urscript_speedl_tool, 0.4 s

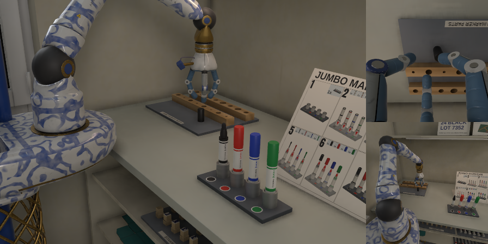R 63 412 1393, -1 100 0, -4 0 100, 42, tips 0 -29 146, 25 15 146, -25 14 147. Base. Camera 522, 0 34 94, 100 1 0

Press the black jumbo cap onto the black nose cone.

speedl(in_tool([0.007, 0.063, 0.076, -0.01, 0.00, 0.00]), a=5)
rq_move(179)
set_thumb([0.000, 0.000, 0.000])
set_index([0.000, 0.000, 0.000])
set_middle([0.000, 0.000, 0.000])
set_base([0.000, 0.000, 0.000])
